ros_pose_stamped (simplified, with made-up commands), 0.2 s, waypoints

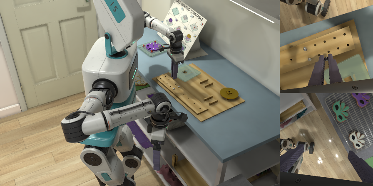R 324 -393 196, 0 0 -100, 0 -100 0, 128. L 314 344 68, 0 -1 -100, -50 87 -1, 11. Base. Camera 428 -1289 1194, -15 78 -61, 98 18 -2
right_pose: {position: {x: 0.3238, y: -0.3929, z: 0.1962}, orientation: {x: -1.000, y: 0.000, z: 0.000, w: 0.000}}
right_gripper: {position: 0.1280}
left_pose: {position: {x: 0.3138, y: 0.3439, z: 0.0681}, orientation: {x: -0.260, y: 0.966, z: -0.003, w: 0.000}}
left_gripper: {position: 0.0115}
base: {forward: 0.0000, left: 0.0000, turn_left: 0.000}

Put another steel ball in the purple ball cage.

right_pose: {position: {x: 0.3234, y: -0.3925, z: 0.1966}, orientation: {x: -1.000, y: 0.000, z: 0.000, w: 0.000}}
left_pose: {position: {x: 0.2886, y: 0.3902, z: 0.0760}, orientation: {x: -0.267, y: 0.964, z: -0.002, w: 0.000}}
left_gripper: {position: 0.0005}
base: {forward: -0.0001, left: 0.0000, turn_left: 0.000}
